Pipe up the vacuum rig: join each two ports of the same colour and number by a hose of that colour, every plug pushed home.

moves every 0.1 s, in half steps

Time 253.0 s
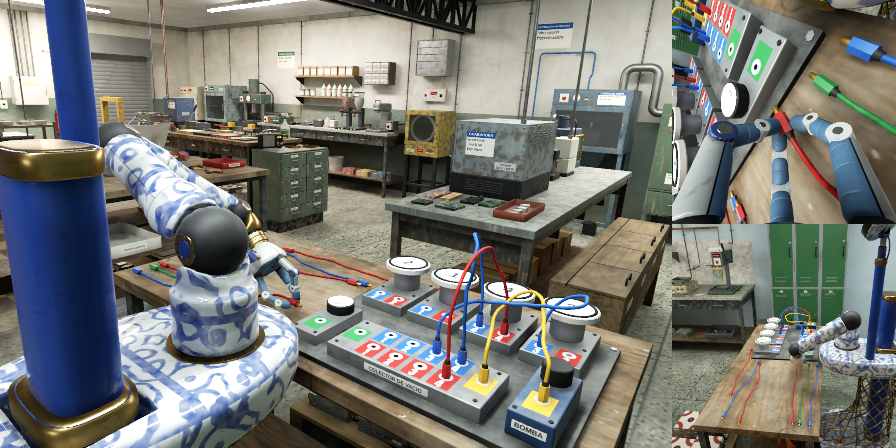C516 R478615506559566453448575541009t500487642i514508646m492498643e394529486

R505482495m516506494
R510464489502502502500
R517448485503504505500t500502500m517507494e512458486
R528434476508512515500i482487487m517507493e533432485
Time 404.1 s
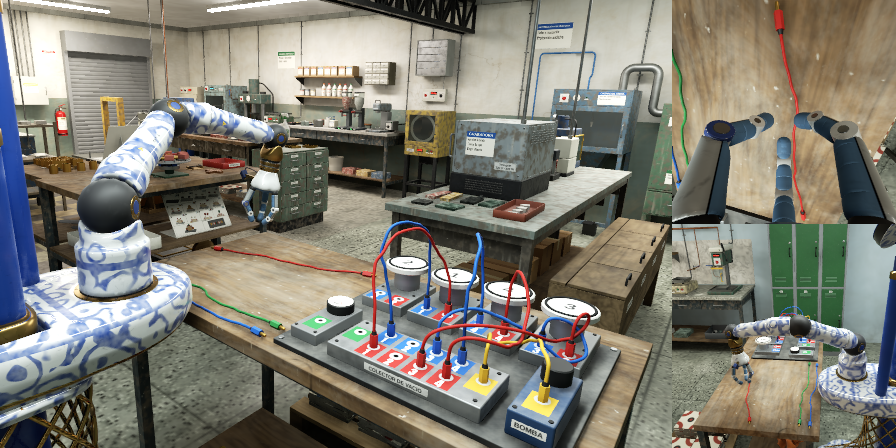C516 R445595607482598493583519552028t500478646i519511646m482511646e396519559

R547494483503446492500
R547496483503446492500
R545500483501446494500e516506501
R545502483501446494500
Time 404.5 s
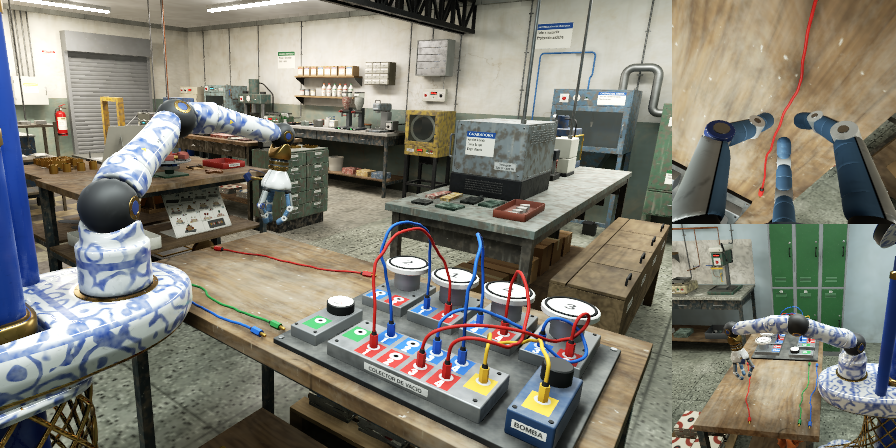C516 R456594603490599488558515580028t500478646i519511646m482511646e400519558

R545504483501446494500
R545504483503446494500
R545508483503446496500
R545508483501444496500
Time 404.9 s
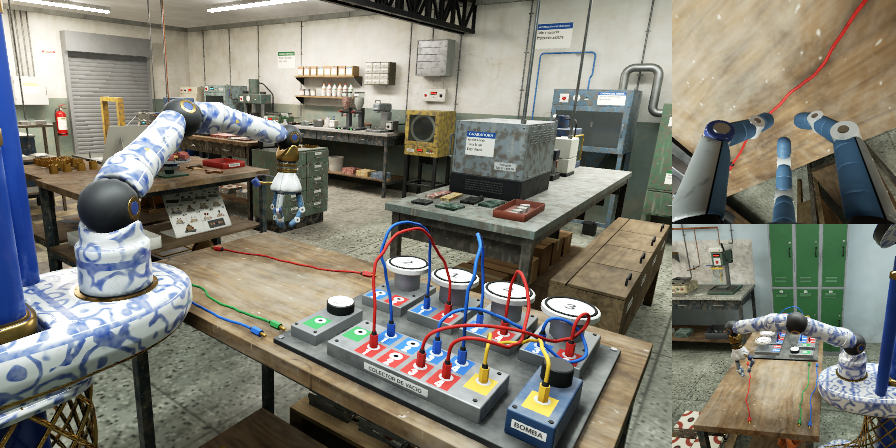C516 R465596599498599488522513597028t500478646i519511646m482511646e404519557

R547510483501444496500e514502498
R545512483501446496500
R546514481500446498500
R548514481500446498500
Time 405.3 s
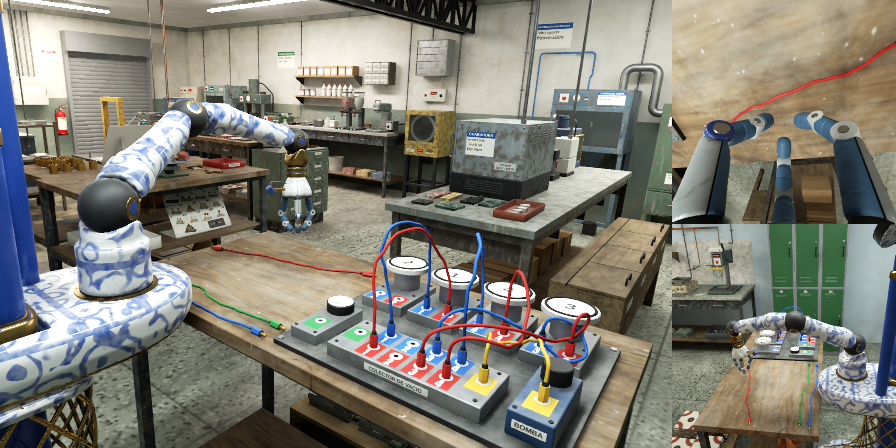C516 R475598596504599488482513598028t500478646i519511646m482511646e408519556

R550514480500446498500
R550516482500446498500
R550516480500446500500
R554518478500446500500
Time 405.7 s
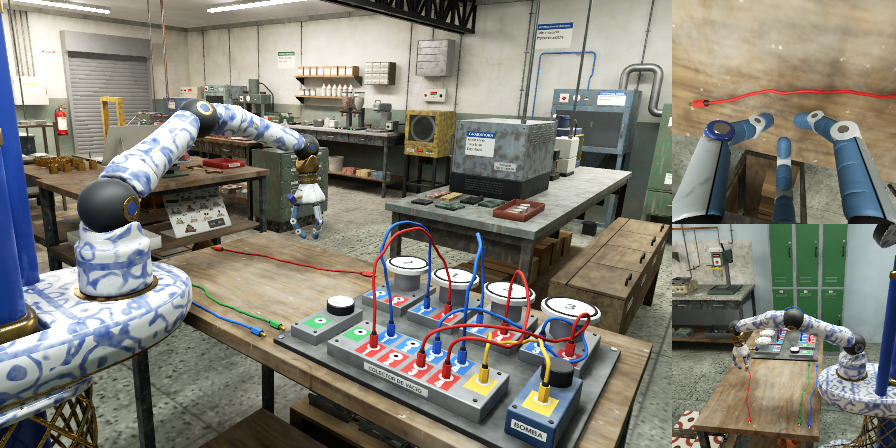C516 R486602592509599490446513583028t500478646i519511646m482511646e415518554

R556520479500446502500e538512490
R558524477498446502500
R563528476500448502500
R563530476500450502500
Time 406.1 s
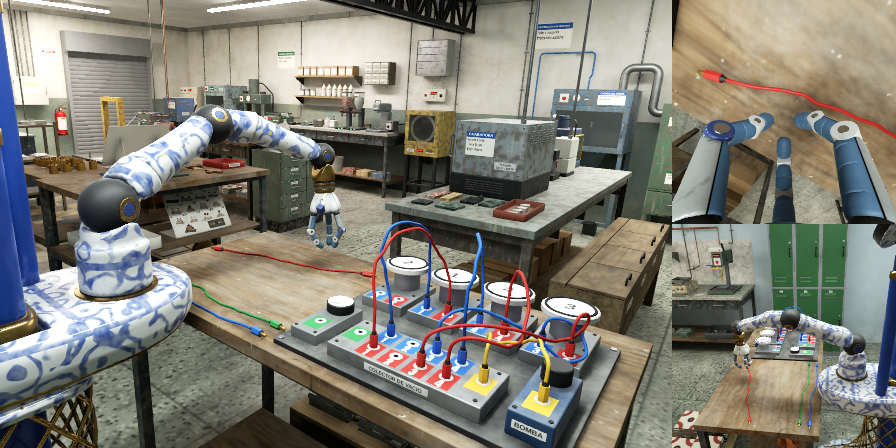C516 R499607587510599493418512556028t500478646i519511646m482511646e424522551

R558530477502458500500
R548528481502468500500
R533524485500482500500
R520520491
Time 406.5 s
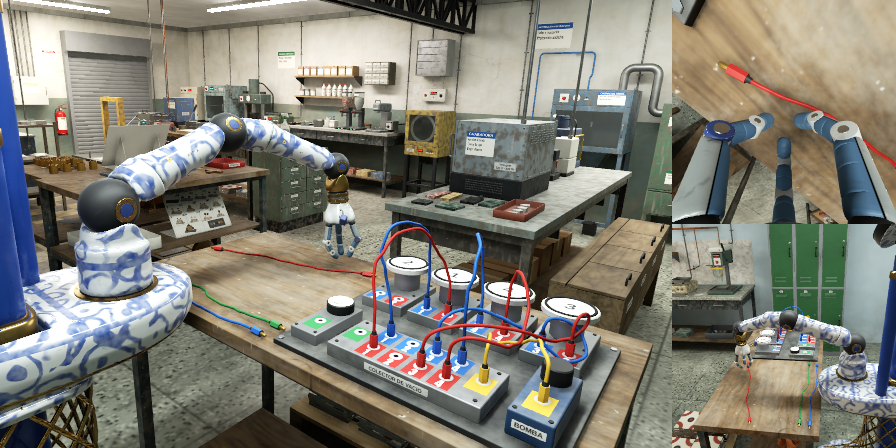C516 R508613583510599495409511539028t500478646i519511646m482511646e433526548

R509512497
hold
hold
B500499500
B500492500
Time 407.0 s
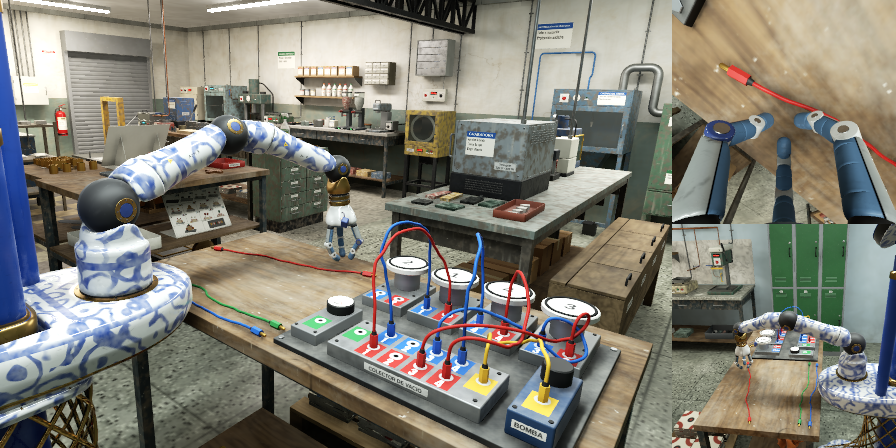C516 R509614583511599495409512539028t500478646i519511646m482511646e434527548

B500478500
B500465500
B499458500
B499458500
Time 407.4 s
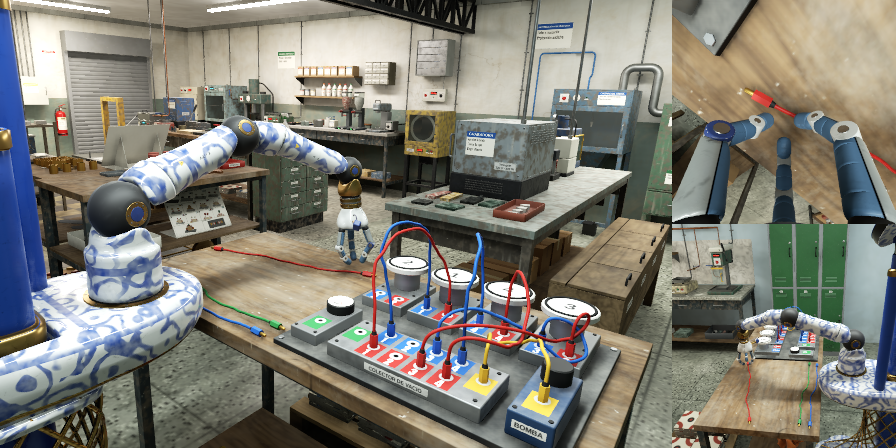C516 R518614575511599495409512540028t500478646i519511646m482511646e444527540

B499465500
B500478499
hold
hold
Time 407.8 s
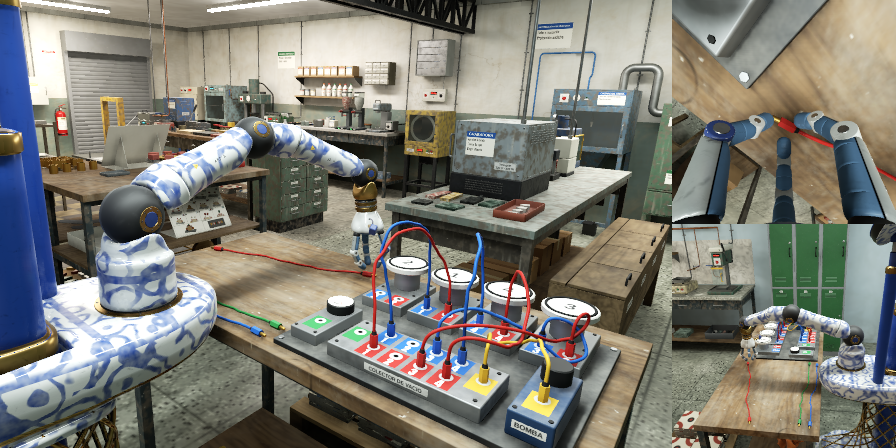C516 R526614568510599495409511540028t500478646i519511646m482511646e452527533

hold
hold
hold
hold
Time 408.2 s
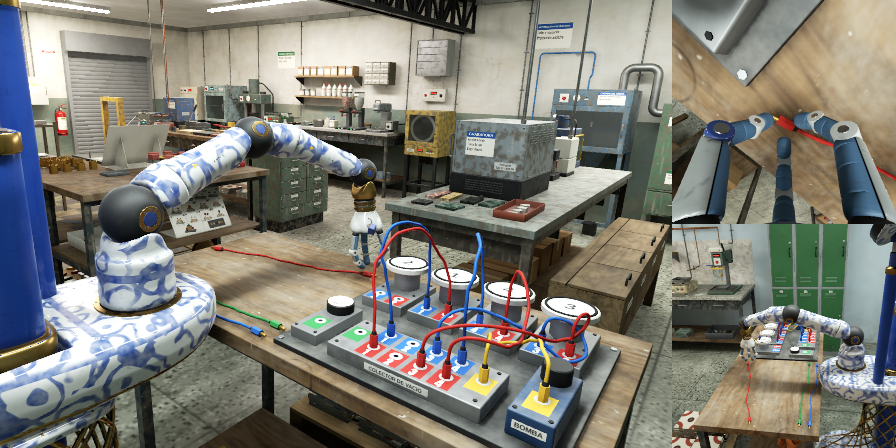C516 R526614568511599495409512540028t500478646i519511646m482511646e451527533

R499504504
R501508508
R500514510500498500500
R500516510500496500500
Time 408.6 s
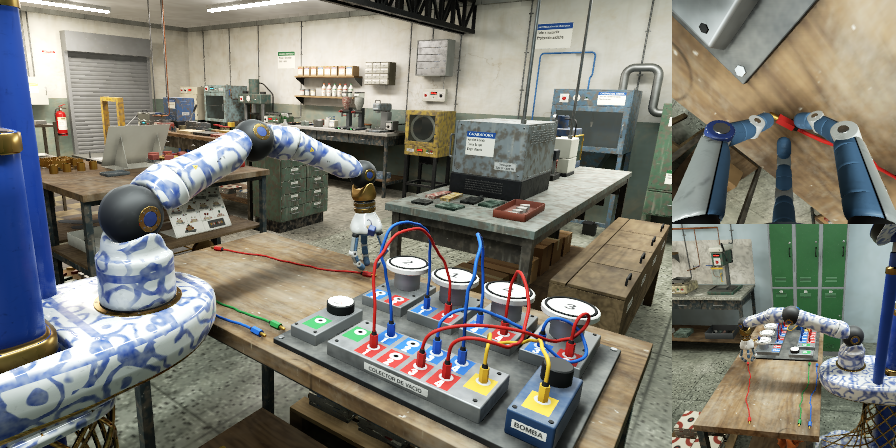C516 R526616569510599495409512539028t500478646i519511646m482511646e452529534

R500518510502494500500
R501520508
R501518504500498500500
R502518502
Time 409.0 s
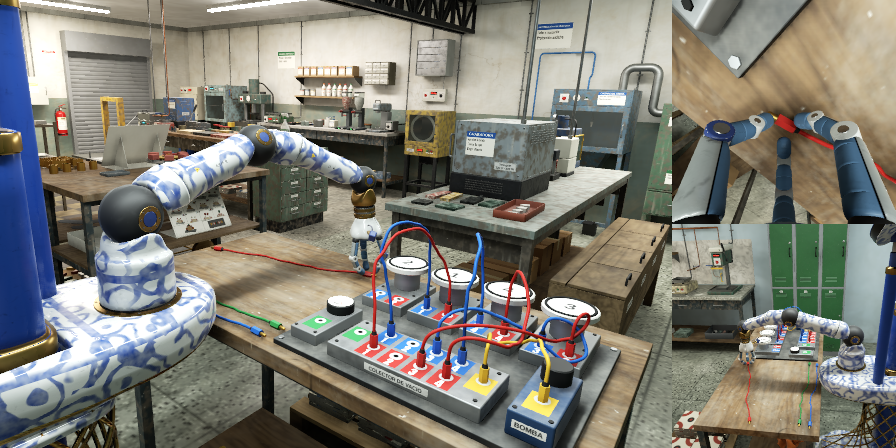C516 R526620571510599496408511537028t500478646i519511646m482511646e453532534

R500516500
R500514500
R500510500
R500508500
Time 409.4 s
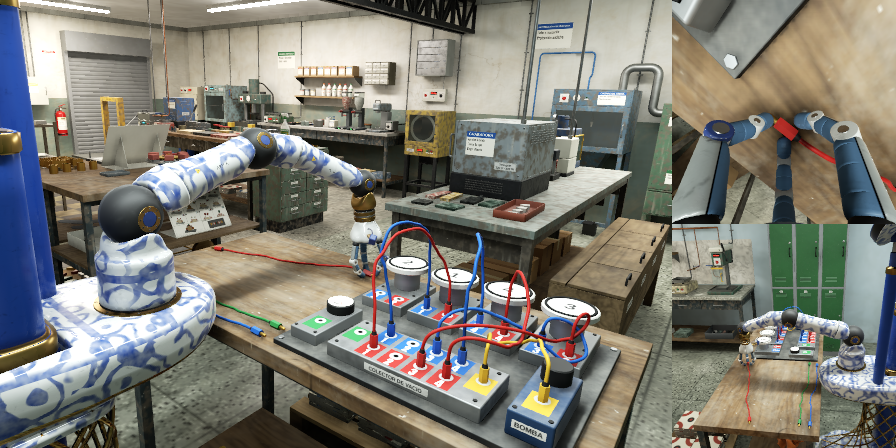C516 R526622571511599496408512536028t500478646i519511646m482511646e453534534

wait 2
R498506500t500499500i496498500m503498500
R498504500
Rm504498500
Rt500499500i496498500m504498500
Ri496498500
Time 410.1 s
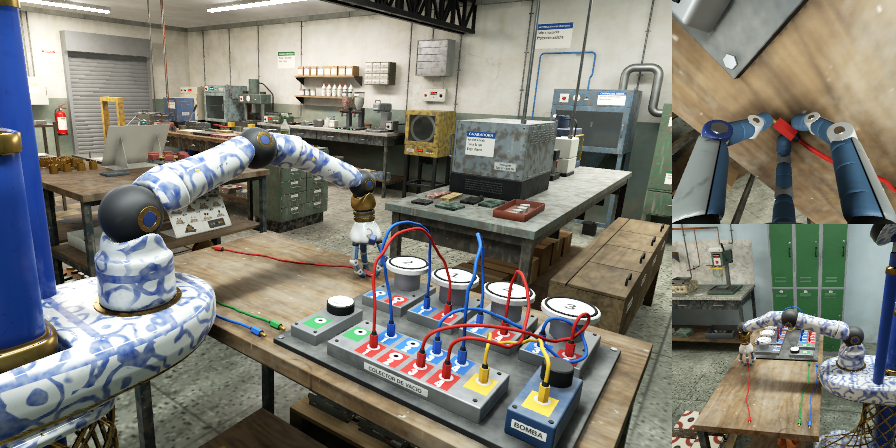C516 R526622571511599496408512536023t500476646i515509646m485508646e453533534

Ri499499500m504498500
Rt500501500i498499499m502499499
R500504500500500498500t500502500i496498498m503499498
R498504500494500485500
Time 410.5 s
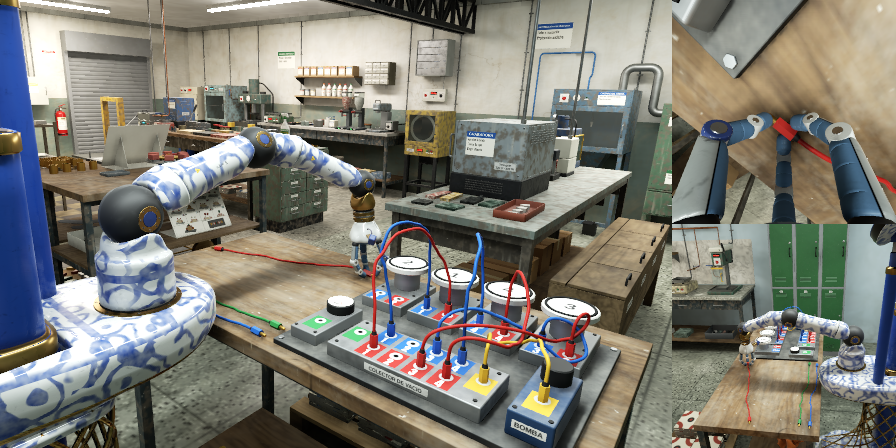C516 R526622571513599495408513536021t500477646i514508646m486508646e453533534

R496502501489500470500
R491502503483500457500i497498499m503499499
R491502503478500448500m503499499
R491502503477500444500e385542560
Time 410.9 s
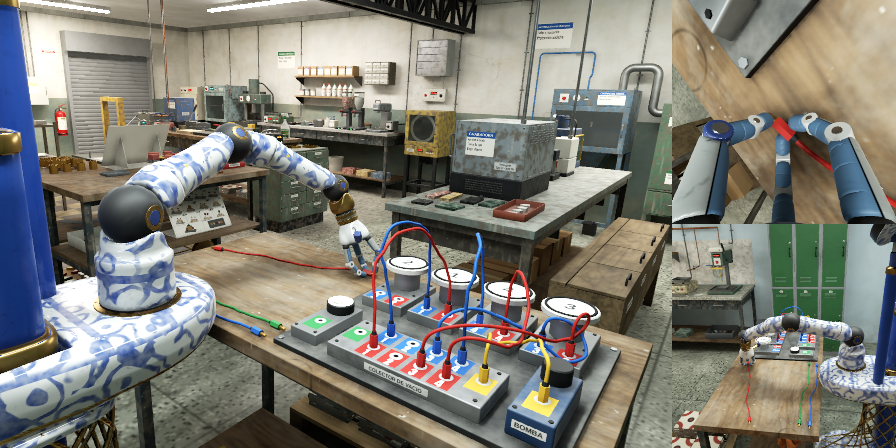C516 R525622572542589483417546532020t500477646i514507645m486506646e437532543

R494502501477500444500e386566554
R494502501480500448500
R493500503485500457500
R498498502490500474500
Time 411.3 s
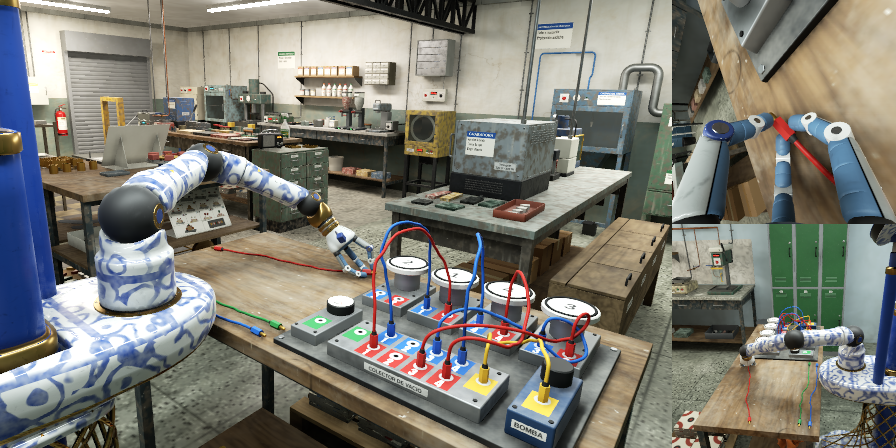C516 R524621572568568474437573525019t500478646i514507646m486506646e417545552

hold
R500500500
hold
hold
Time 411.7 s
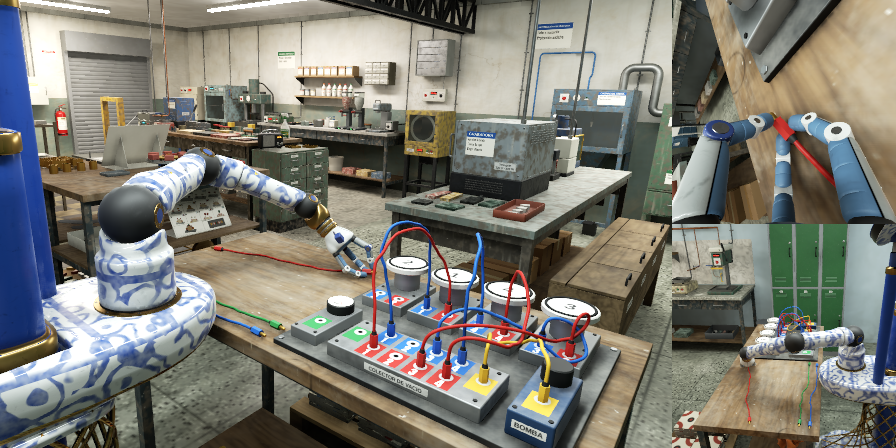C516 R524621572570567473438575524019t500478646i514507646m487506646e415548552

hold
R500496500
R500492500t500504498i493497497m507497497
R500486500t500509496i487494493m513494493
R500482500t500512495i483492490m517492490
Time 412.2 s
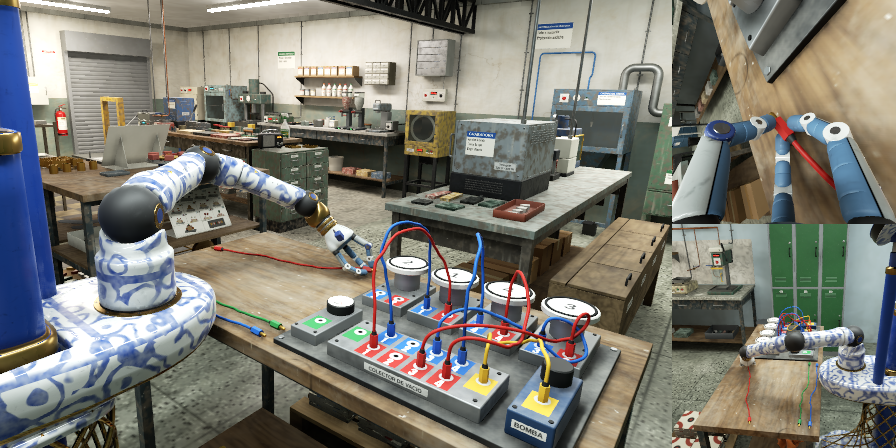C516 R524619572570567473438575524013t500482644i512505645m488505645e415547552

R500476500t500509496
R500476498t500506497
R500484498i484494490
Rm516494491
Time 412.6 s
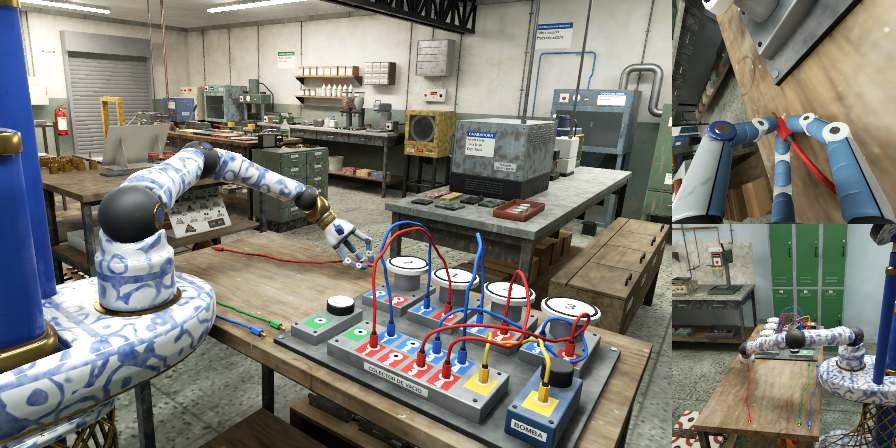C516 R524616572570567473438575524012t500484643i512505644m488504644e415544552

hold
Ri484495491m517495490
R500498500t500508497i481493489m520493488
R500490498t500513494i476490484m525490483
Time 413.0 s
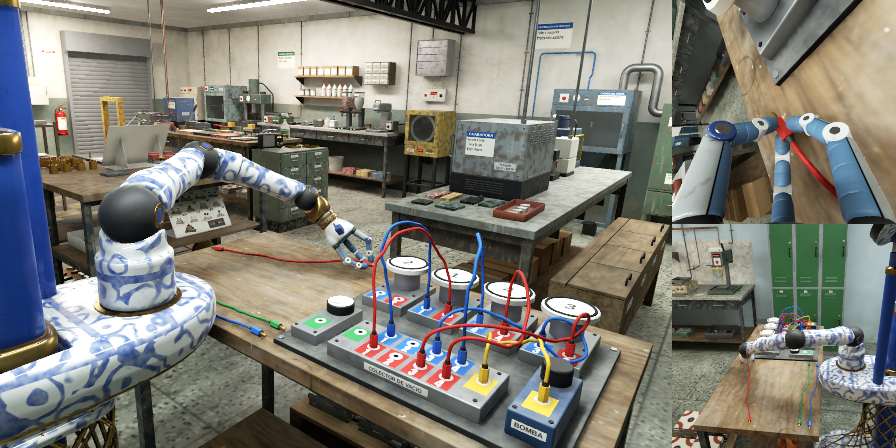C516 R524615572570566473438575524011t500484643i512504644m489504644e415544552

R501480492t500513493i475490483m526490482
R501466484501504504500
R498454475505512509500
R496450465510522512500
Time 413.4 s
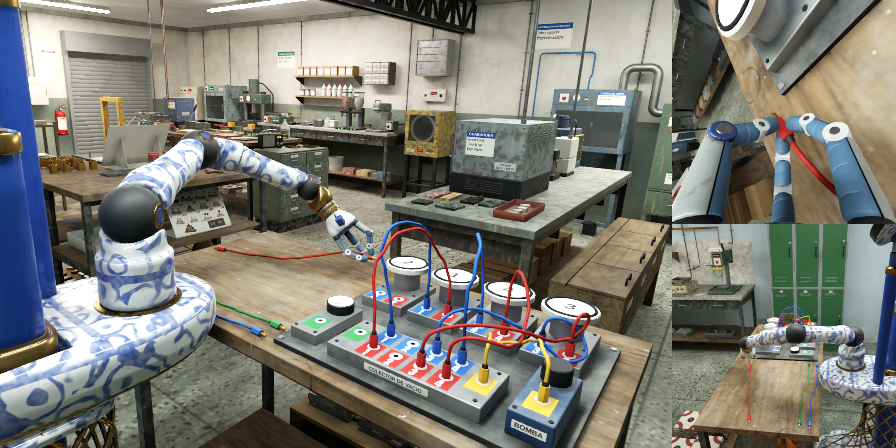C516 R524608568565570471437572530010t500485643i511505644m489504644e415537550

R491452456517532517500i474490482m526490482
R490458452523538518500e526444476
R490466448527540519500e527446474
R490472450530538517500t500511494e527446472
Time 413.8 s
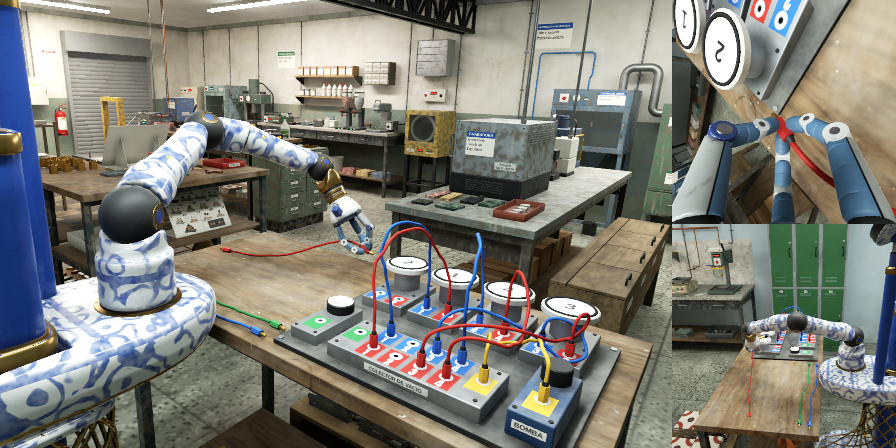C516 R522600558548582469440556558010t500485643i511505644m489504644e420525545

R492476450532538517500
R492480452534538516500i474491482m526491481
R494484452536536516500
R494486452536534514500m527491481
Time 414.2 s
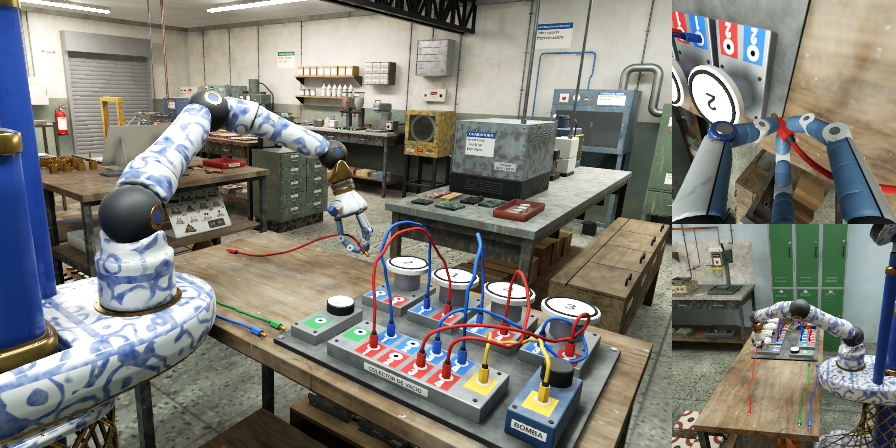C516 R519597548531593481455532583010t500485643i511505644m489505644e425513538

R496486451536534514500
R498488451538534514500i473491482
R500488449540532515500e531452444
R501490447540532515500t500511495
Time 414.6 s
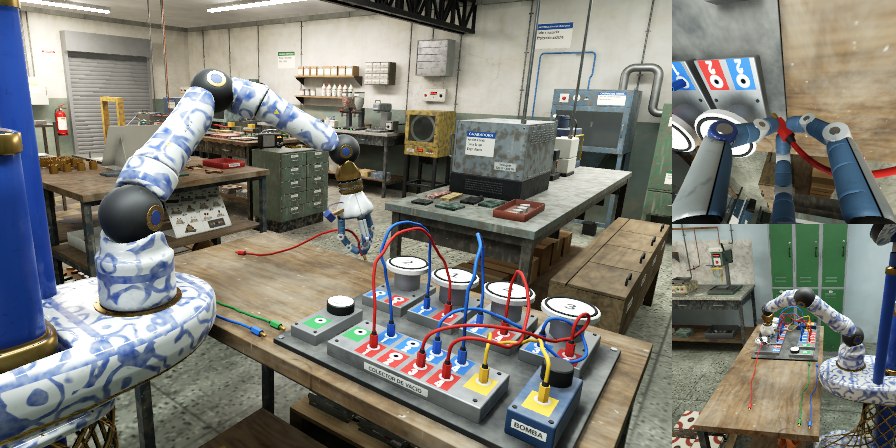C516 R519595538520598503475503597010t500485643i511505644m490505644e431502526

R501492445540532515500
R505496442538532514500
R510498441539532512500
R516500440539532512500i472491481
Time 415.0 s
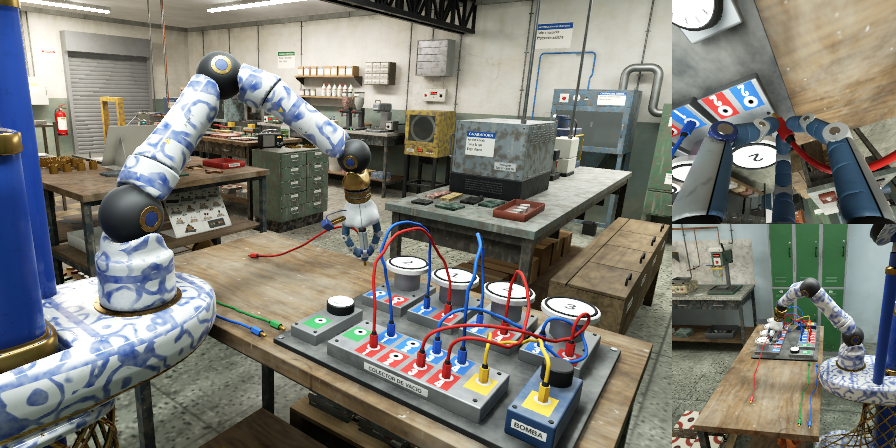C516 R520594526515595527499473596010t500485643i512505644m490505644e439494513

R522502439539534512500t500510494
R534510439537536510500m527491481
R544518442533536507500t500510495e557516463
R552526452530534503500e559528473
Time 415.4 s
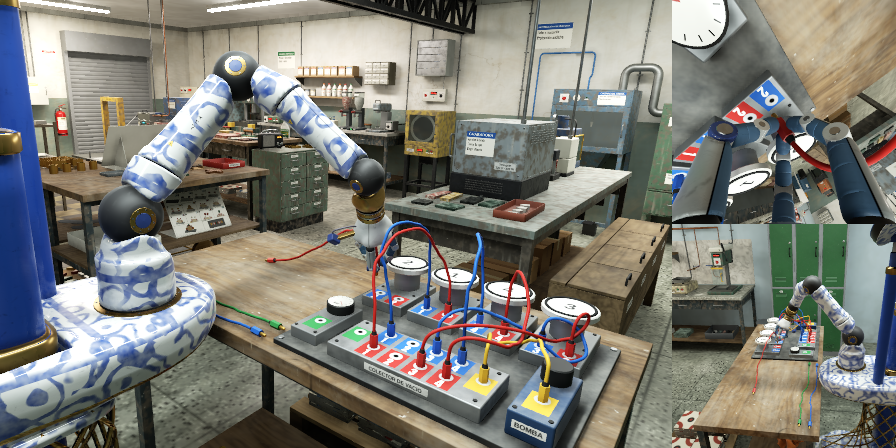C516 R527597515518587546525451583010t500485643i511505644m490505644e450494502

R558530465529534499500e558532477
R554534478523528496500
R544534491515522494500
R528530501509512497500m528491480
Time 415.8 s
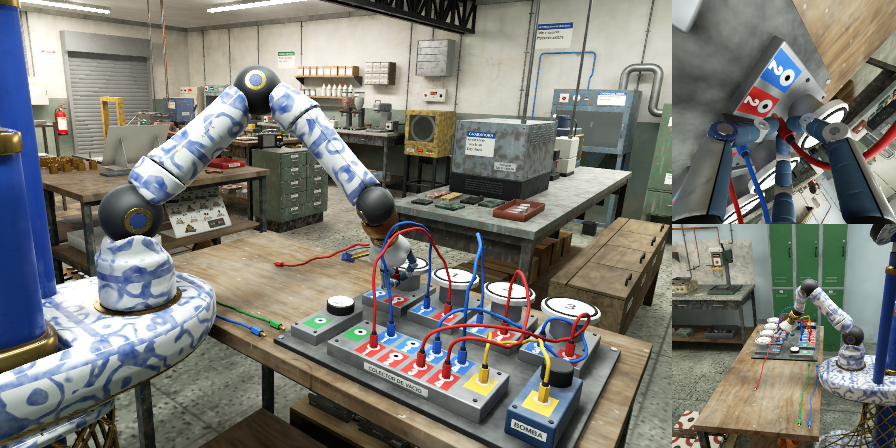C516 R538603511529579554538439569010t500485643i511505644m490505644e460501499

R513522504t500509495i471492480
R506512503500502498500
hold
hold
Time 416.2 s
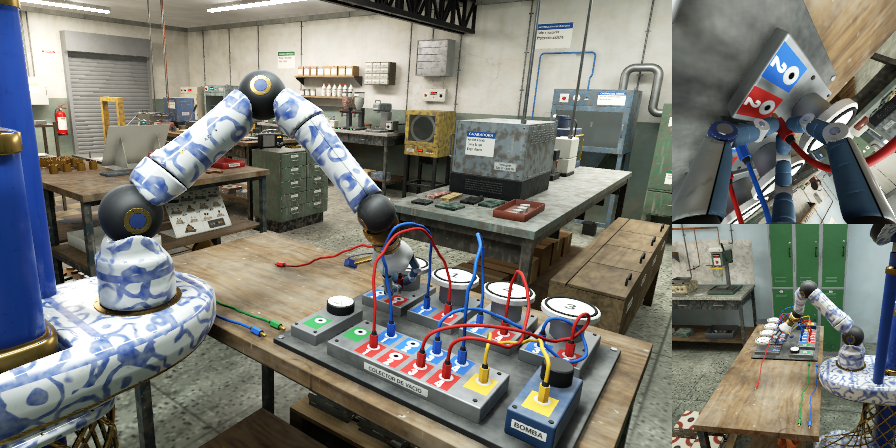C516 R539606511531578554538438568010t500485643i511505644m490505644e463503499

hold
R500502500497500504500t500509496
R500506500493500507500
R500510500493500507500
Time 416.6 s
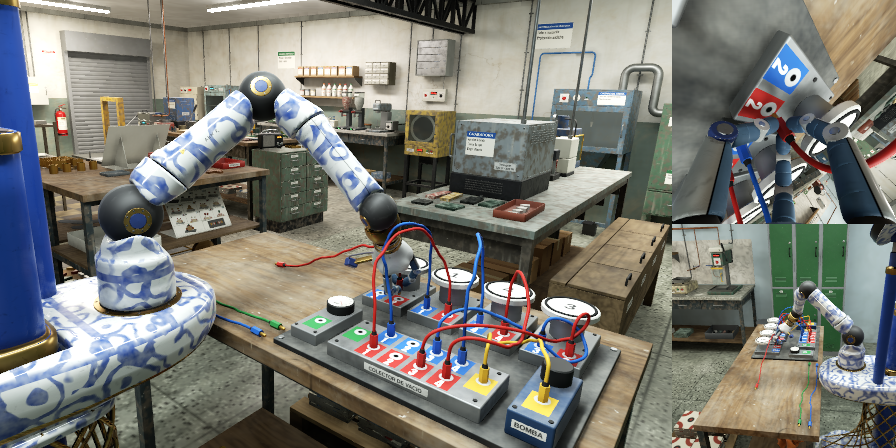C516 R539607511528581552540441570010t500485643i511505644m490505644e463504500

R500510500495500505500
R500512500497500504500
R500514500
R500512500t500508496
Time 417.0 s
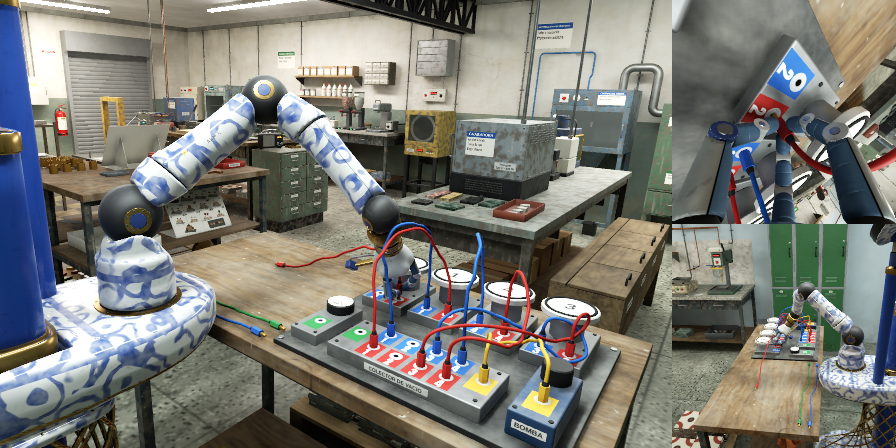C516 R539610512526582550542443571010t500485643i511505644m490505644e464505501

R500506500i470492479
R500504500m529491479
hold
Rm528491480
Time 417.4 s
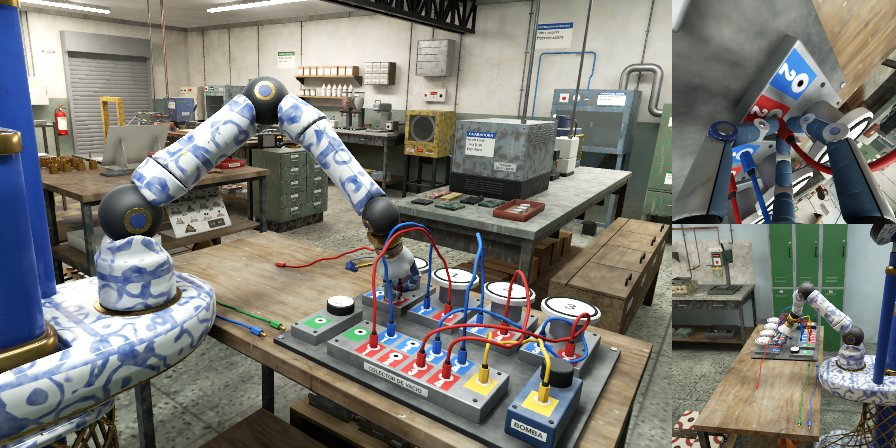C516 R539610511527582550542443571010t500485643i511505644m490505644e464506501

Ri471492480
R500502500498498502500t500512494i467489474m532488474
R500506502491498505500t500519488i461485463m538484463
R500510502485500508500t500520488i460484461m539484462
R502514502482500509500i460484461m539484462
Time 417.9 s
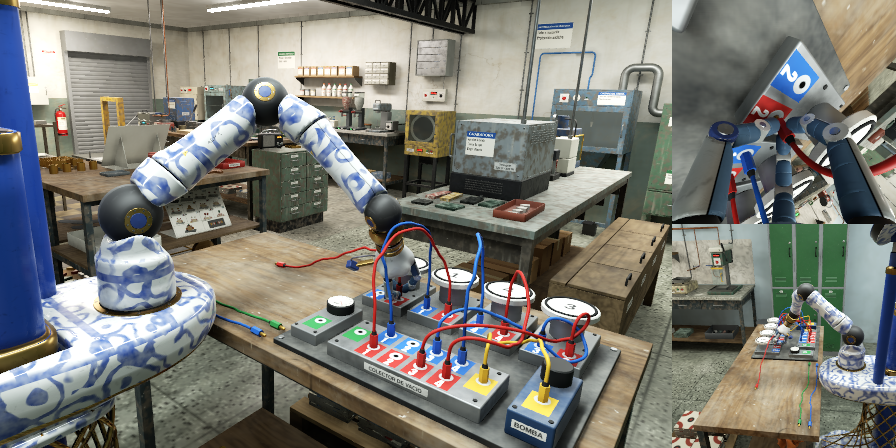C516 R539611511524586546542448574008t500486642i511505643m490505643e464506503

R501518504482500511500
R502516502480500511500
R500520502480500509500i461484463m538483464
R500524502487500506500t500517489i461484464m537484465
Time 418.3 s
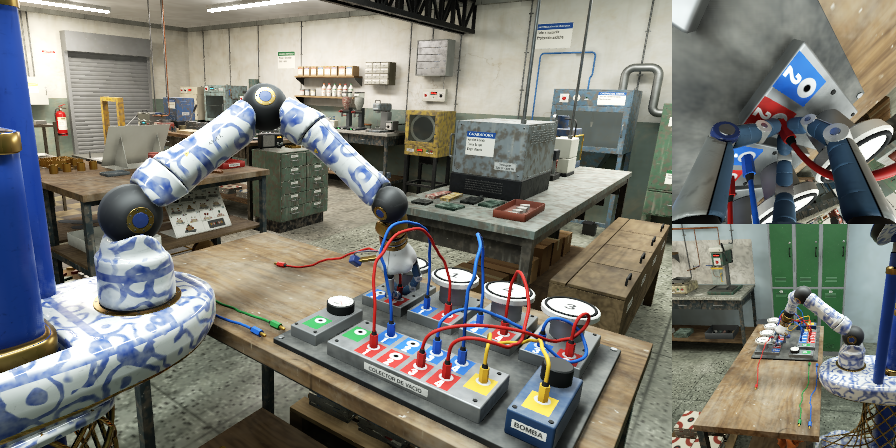C516 R540612512518592534545461580008t500488642i510507643m491506643e463510508

R498526500t500522484i465479466m534479467
hold
hold
Ri465480467
